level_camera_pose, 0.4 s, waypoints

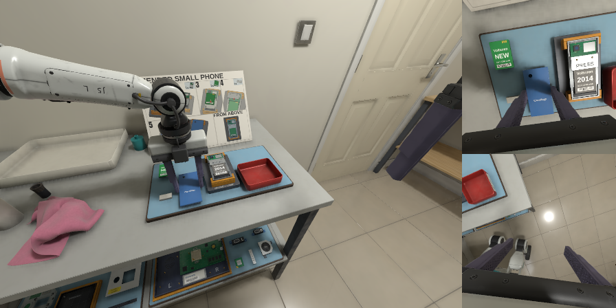R 337 177 175, 0 100 0, 98 0 -19, 128. L -125 360 321, 0 100 0, 96 0 28, 59. Base. Head 11 37. Camera 394, 0 61 79, 100 0 0
R584544294500600500598500481128 L469590330500600500596500528059 B500500500 E500500

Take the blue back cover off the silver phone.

L469592330500600500596500528074
